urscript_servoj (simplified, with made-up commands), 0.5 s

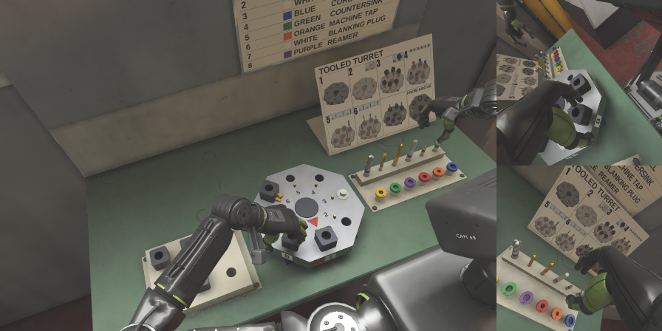R joints 80 77 -63 126 -109 80 -132, 432 -307 200, 0 0 -100, 100 0 0, 48, tips 15 15 124, 24 78 125, 6 78 125, -10 40 66, -22 39 59. L joints 82 75 -79 129 115 -65 -42, 312 192 140, 0 0 -100, 2 100 0, 59, tips 15 -10 125, 23 -84 126, 6 -84 126, -10 -40 66, -22 -39 60. Torso joints 466. Base. Camera -42 339 929, 61 -15 -78, -34 -93 -10
right: servoj([1.3989, 1.3459, -1.1070, 2.2007, -1.9061, 1.3999, -2.2990])
right: rq_move(128)
right: set_thumb([0.015, 0.015, 0.124])
right: set_index([0.024, 0.078, 0.125])
right: set_middle([0.006, 0.078, 0.125])
right: set_ring([-0.010, 0.040, 0.066])
right: set_little([-0.022, 0.039, 0.059])
left: servoj([1.4336, 1.3155, -1.3735, 2.2568, 1.9993, -1.1315, -0.7291])
left: rq_move(97)
left: set_thumb([0.015, -0.010, 0.125])
left: set_index([0.023, -0.084, 0.126])
left: set_middle([0.006, -0.084, 0.126])
left: set_ring([-0.010, -0.040, 0.066])
left: set_little([-0.022, -0.039, 0.060])
set_torso([0.466])
set_base([0.000, 0.000, 0.0000])

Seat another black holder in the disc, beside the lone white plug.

right: servoj([1.3987, 1.3431, -1.1077, 2.1983, -1.9076, 1.4011, -2.2994])
right: set_little([-0.021, 0.039, 0.059])
left: servoj([1.3595, 1.5340, -1.3335, 2.0223, 2.1631, -1.3180, -1.1704])
left: rq_move(98)
left: set_little([-0.022, -0.039, 0.059])
set_base([0.000, 0.000, 0.0002])
